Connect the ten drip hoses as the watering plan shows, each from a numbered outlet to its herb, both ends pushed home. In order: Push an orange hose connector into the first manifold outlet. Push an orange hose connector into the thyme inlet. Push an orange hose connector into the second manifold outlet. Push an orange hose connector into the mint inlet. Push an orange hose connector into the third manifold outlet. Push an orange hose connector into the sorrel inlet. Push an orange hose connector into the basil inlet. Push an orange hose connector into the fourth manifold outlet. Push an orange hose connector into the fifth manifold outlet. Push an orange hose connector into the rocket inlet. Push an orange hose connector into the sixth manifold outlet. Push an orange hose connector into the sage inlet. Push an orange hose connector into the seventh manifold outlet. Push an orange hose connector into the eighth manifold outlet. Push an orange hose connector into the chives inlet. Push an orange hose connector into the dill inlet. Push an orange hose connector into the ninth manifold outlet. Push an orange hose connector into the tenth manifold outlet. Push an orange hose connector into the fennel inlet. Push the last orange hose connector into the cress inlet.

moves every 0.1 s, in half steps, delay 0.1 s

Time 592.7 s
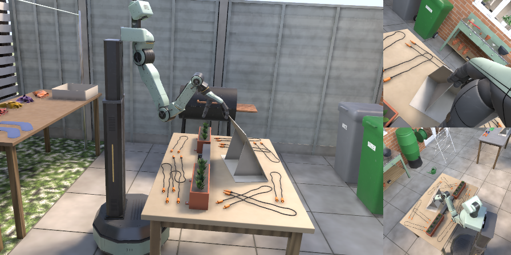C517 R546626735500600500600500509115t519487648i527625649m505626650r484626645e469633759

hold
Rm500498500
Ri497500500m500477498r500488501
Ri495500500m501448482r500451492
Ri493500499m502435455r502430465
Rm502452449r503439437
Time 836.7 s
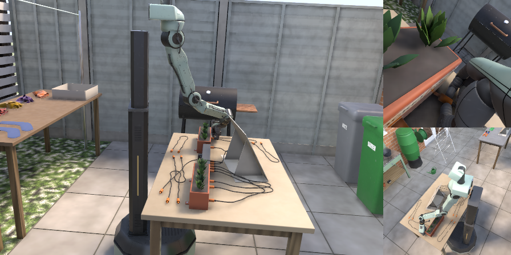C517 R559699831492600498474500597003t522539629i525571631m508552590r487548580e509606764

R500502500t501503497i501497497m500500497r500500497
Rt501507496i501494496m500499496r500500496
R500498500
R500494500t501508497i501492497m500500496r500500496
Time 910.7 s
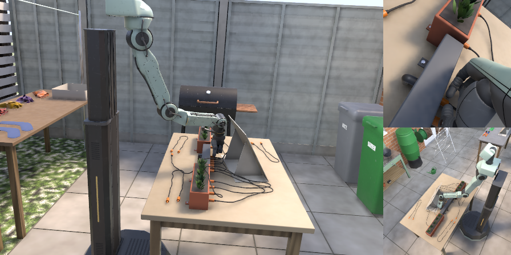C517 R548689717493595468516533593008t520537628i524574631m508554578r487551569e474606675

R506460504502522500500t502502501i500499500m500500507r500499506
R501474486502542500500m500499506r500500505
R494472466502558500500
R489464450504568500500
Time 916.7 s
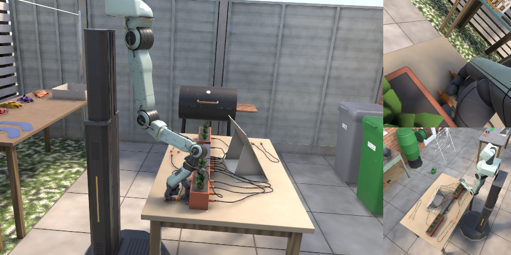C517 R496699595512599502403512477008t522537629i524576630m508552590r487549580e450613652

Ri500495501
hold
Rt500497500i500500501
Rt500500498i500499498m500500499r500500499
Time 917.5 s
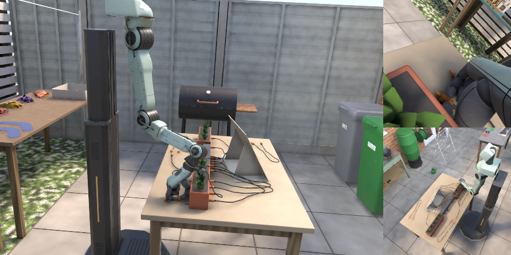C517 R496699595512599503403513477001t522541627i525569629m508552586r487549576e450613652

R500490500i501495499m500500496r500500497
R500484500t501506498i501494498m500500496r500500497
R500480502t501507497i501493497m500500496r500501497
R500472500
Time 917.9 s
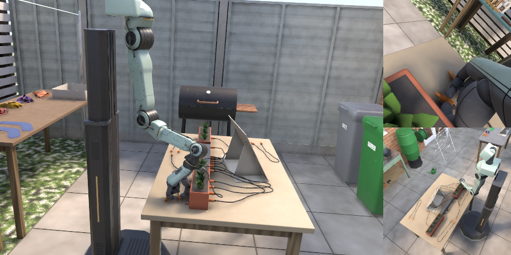C517 R496696595512599503403513477001t522541628i525569630m508552581r487549572e450613652

R500468500t501508497i501493497m500500496r500501497
R500470500i501492497m500501497r500501497
R500478500t501509497
R500488500m500502499r500501498
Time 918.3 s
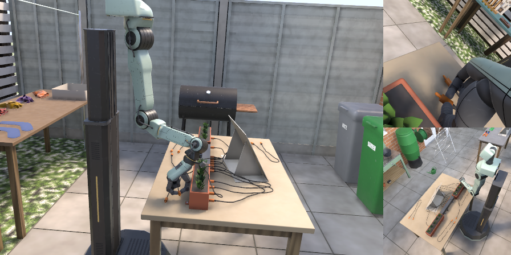C517 R496690595512599503403513477001t522541628i524568630m508553577r487550569e448613653

hold
hold
R500480500500486500500
R502456502500470498500
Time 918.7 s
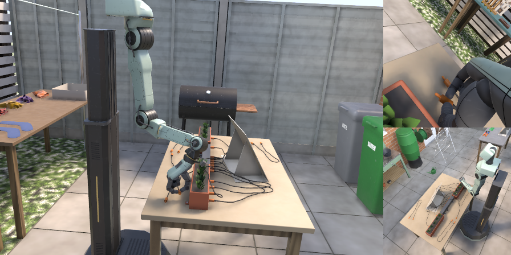C517 R496688595512599503404512476001t521541629i524568631m508554576r487551567e448613653

R505436510500458498500
R511422515498446498500
R521414527498436496500
R530410538500430496500
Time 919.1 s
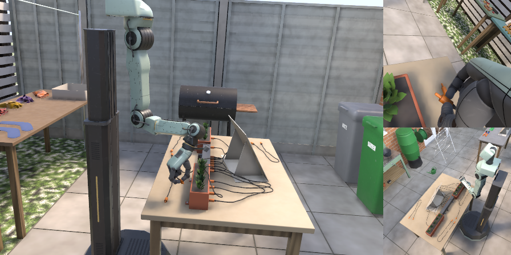C517 R498673598512599506419514443001t521541629i524568631m508554576r487551567e441614658

R539416550502428496500
R543424558502428496500
R547436566502428496500
R552446571504428496500
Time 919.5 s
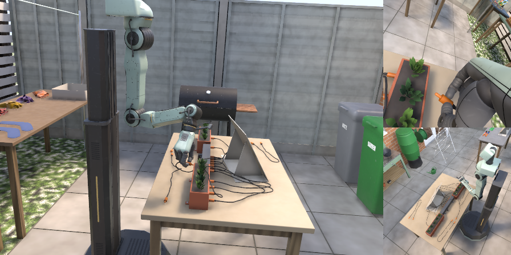C517 R506655609509599512460515410001t521541629i524568631m508554576r487551567e432614663

R554456575504428496500
R554466579504428494500
R552476583506428494500
R551484585506428496500
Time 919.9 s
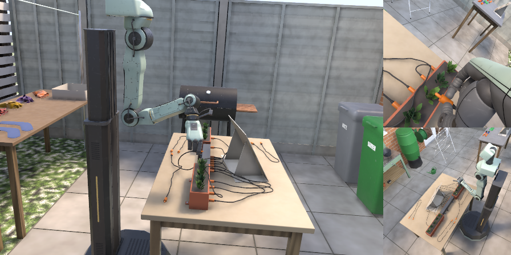C517 R518646626503598517513517402001t521541629i524568631m508554576r487551567e428614662

R549496588506426498500
R545504588508426498500
R541514588508428498500
R535524588508428498500
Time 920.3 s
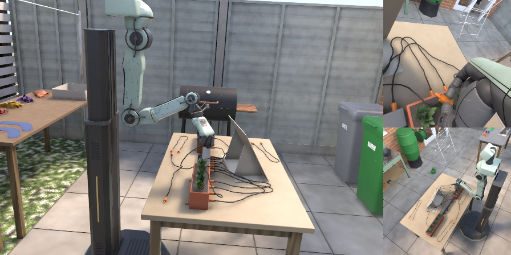C517 R527646645493598520563520425001t521541629i524568631m508554576r487551567e428614661

R529534591508428498500
R523540589508428498500
R516550583510430499500t503508496i502492495r500501500
R510558582510430501500
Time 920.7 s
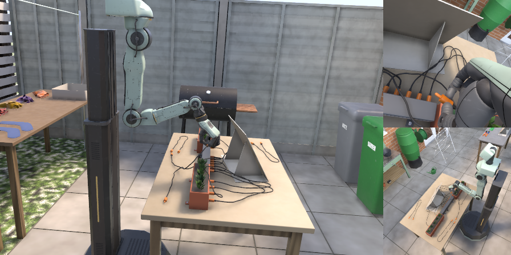C517 R533654665483597517593522470001t521541629i524568631m508554576r487551567e430614660

R502566576508428504500
R498566570506428504500
R507552562506432502500
R523536559504432502500
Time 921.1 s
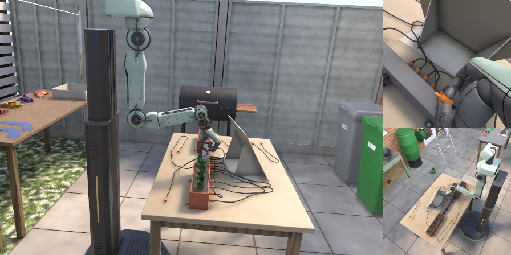C517 R533668680472596508594526523001t523541628i525568630m508554576r487552567e435614660

R550512574500430498500
R569496591498428494500
R569506601496428492500
R559524603494430492500
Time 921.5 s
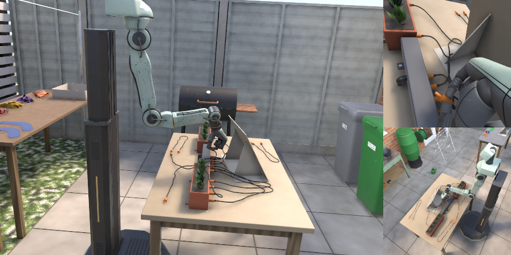C517 R544670696473596491569526567001t523541628i525568630m508554576r487552567e454613663

R541540594496436492500
R524548583498444494500
R512554571500448494500
R503558562500452494500
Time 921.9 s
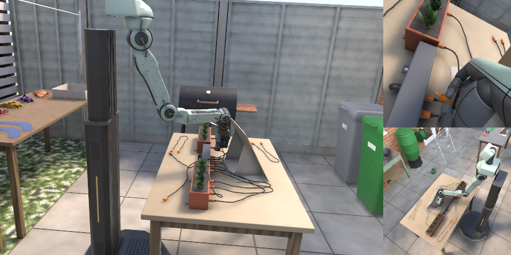C517 R553680715485596476532528591001t523541629i525568630m508554576r487552567e474607672

R495558550500458496500
R492546532502468498500
R493530516502478498500
R494514504
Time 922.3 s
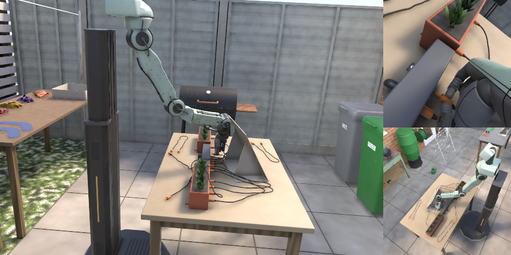C517 R553691724494596472505528596001t523541628i525568630m508554576r487552567e484601679

R498502500
hold
hold
R500500500500498500500
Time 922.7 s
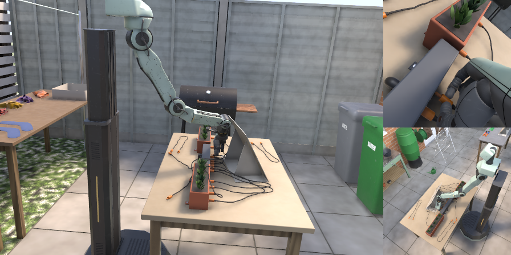C517 R552692725495596473503528596001t523541628i525568630m508554576r487552567e484601680

R500500500
hold
hold
hold
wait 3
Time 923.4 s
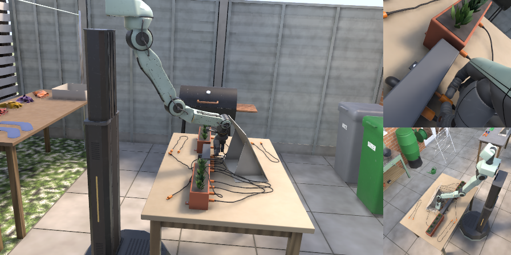C517 R552692725496596473502528596001t523541628i525568630m508554576r487552567e484601680

hold
hold
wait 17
R498500500504494502500
R496498500508486504500
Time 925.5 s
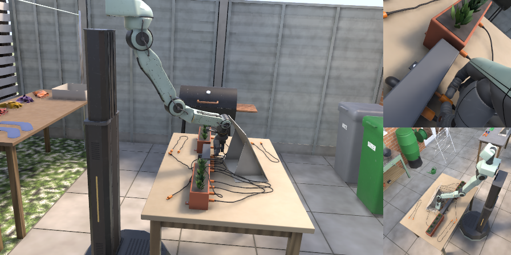C517 R552692725496596473502528596001t523541628i525568630m508554576r487552567e484601680

R494498500
R492500500
R488500501
R490500501
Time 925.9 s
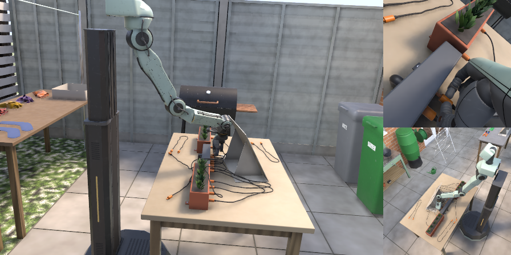C517 R551692725496597476496524597001t523541628i525568630m508554576r487552567e484601679

R494500500
hold
hold
R494502500
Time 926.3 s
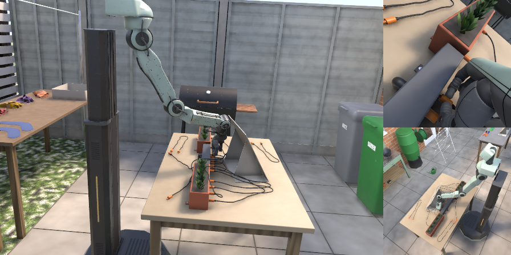C517 R550692725496597476496524597001t523541628i525568630m508554576r487552567e483601679

R490502501
R488500499
R486500499
R486502501
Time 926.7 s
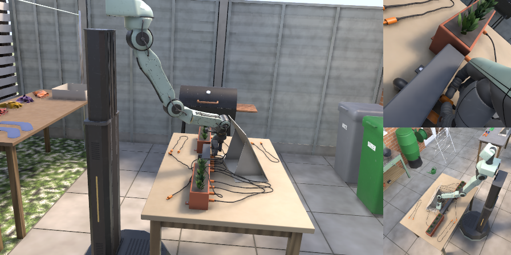C517 R549692725496597476496524597001t522541628i525568630m508554576r487552567e482602678

hold
R494502498
hold
Rt501506498i501493496
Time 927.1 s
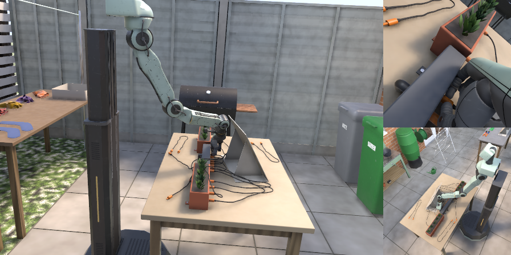C517 R548692725496597476496524597001t522541628i525568630m508554576r487552567e481603678

R500502498t500502499i500498499
R506502498t500499500i500501500
hold
Rt500499500i500501500
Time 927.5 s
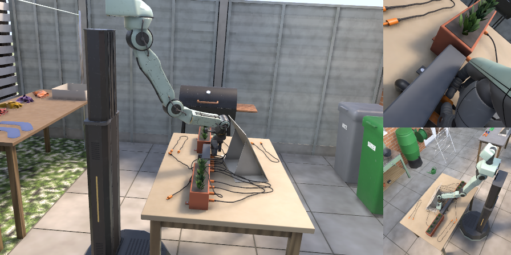C517 R548692725495597476496524597002t522540628i525569630m508554576r487552567e482602679

Rt500499500i500501500
R502500500500502502500t500497500i500503500
R504502500500514506500t500495500i500504500
R504504498500524508500
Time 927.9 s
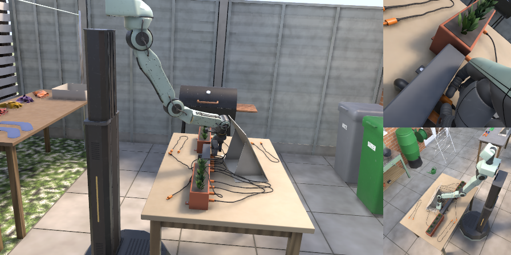C517 R549692725494597476498524597006t522538628i525572630m508554576r487552567e482602679

R502502498500518506500t500498500i500503500m500499502r500499502
Ri499502500m500499503
Rr500499502
Rm500500501
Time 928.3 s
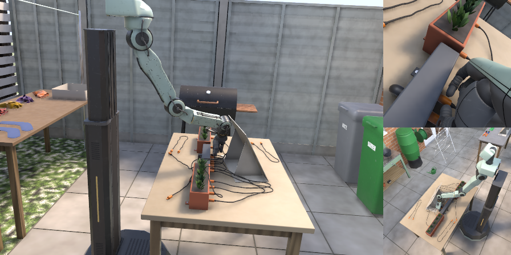C517 R549692725488597477507524597010t522536628i524575630m508553578r487551569e484601678

Rt501501501i500498500m499499511r500498511
R498502500t500504501i500495500
hold
Rt500504500i500495500
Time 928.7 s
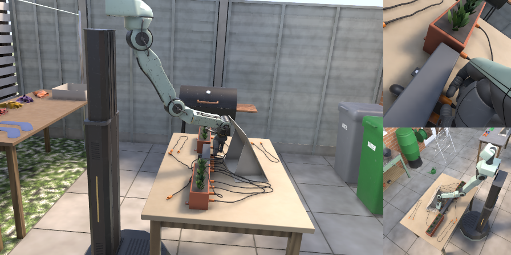C517 R549692725488597477507524597006t522538629i524573631m508552588r487549579e484601678

Rt501498500i501495500
Ri501495500
Rt501500499i500499499
Rt501505498i500497498m500500497r500500497
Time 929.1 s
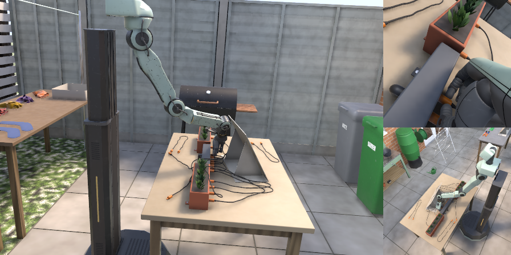C517 R549692725488597477507524597004t522537629i525568631m508552589r487549580e483601678

R498500498t501509496i501495496m500500496r500500496
Rt501509496i501494496
Rt501509497i501492496m500500496r500500497
Rm500500496r500500497
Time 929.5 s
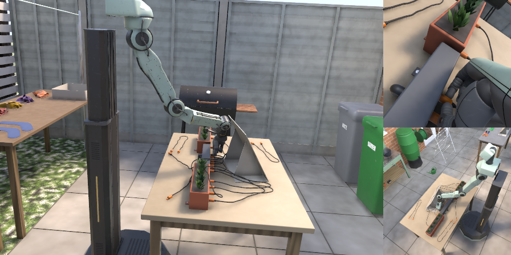C517 R549692725488597477507524597001t522540627i525568630m508552586r487549576e483601678

Rr500500497
Rm500500496r500500497
Rr500501497
Rm501500496r500501497
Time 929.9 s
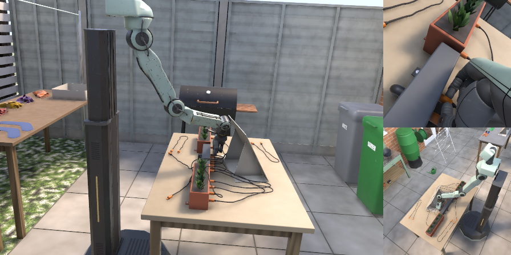C517 R549692725488597477507524597001t522540628i525568630m508552581r487549572e483601678

hold
Rt502510496i502490495m500501497r500501497
R496500500500506500500t503517492i504484491m500501499r500501498
R494500498500512498500t504522488i505480487m500501499
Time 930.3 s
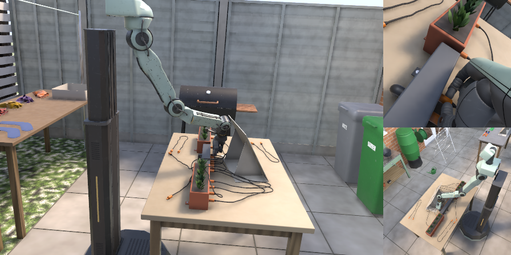C517 R549692725488597477508524597001t522541628i525568630m508553577r487550569e483601678

R488500499500512496500r500501499
R484500499500512496500t504522488i505478486m500501499
R480502499500512498500t505522489
R478502499500508498500
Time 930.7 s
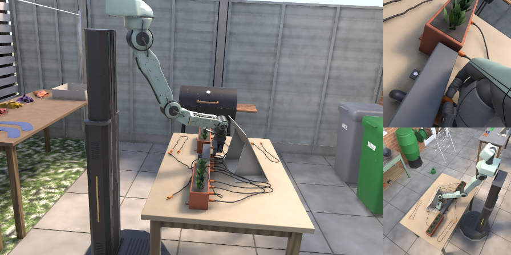C517 R548692724488597478518524596000t520542627i524568630m508554576r487552568e478604677

R478504499498504500500
R476504499
R478504499
R480504499
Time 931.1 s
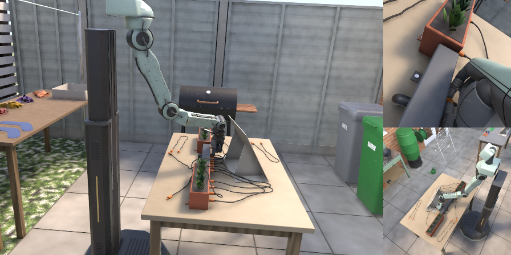C517 R547692725488597478521524595000t519543627i524568631m508554576r487552568e475606676

hold
hold
R494504498t503511495i502488494
R508504500t500499500i500499500
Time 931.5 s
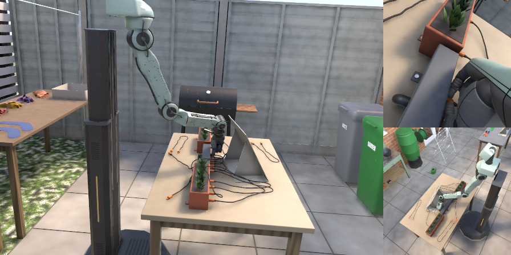C517 R547692725488597478521524595000t519543627i524568631m508554576r487552568e475606676

R510504499i500501500
R508502500
R506500500t499500500i500501500
R506496502i500501500
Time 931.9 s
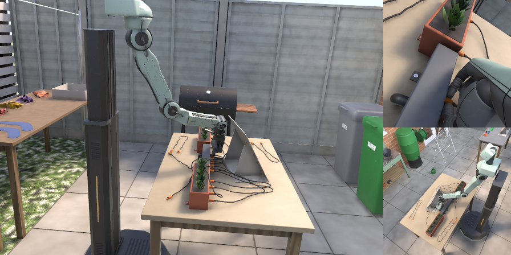C517 R547692725488597478521524595003t519540628i524570631m508554576r487552568e477604677

R506486502t499496500i499505500m500500501r500500501
R504474506t502495500i499507499m500499506r500498505
R505462510t503496500i499505499m500498509r500497508
R507448514t503500501i500501500m500498509r500497508
